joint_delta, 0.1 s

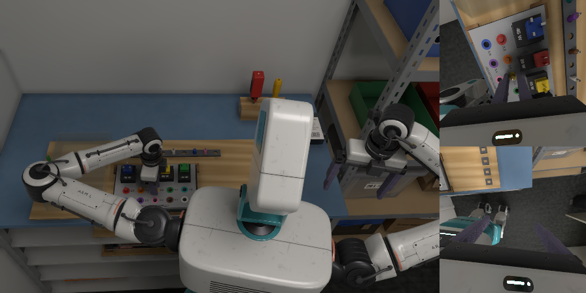R joints 153 57 -98 119 -36 112 -110, 240 -240 1213, 0 0 -100, 0 -100 0, 128. L joints 111 82 -116 132 89 -85 -35, 319 334 908, 0 0 -100, 100 10 0, 21. Torso joints 357. Base. Camera -352 70 2030, 62 5 -78, 16 -98 7

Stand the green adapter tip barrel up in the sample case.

L523511528495533462484500 B500500500
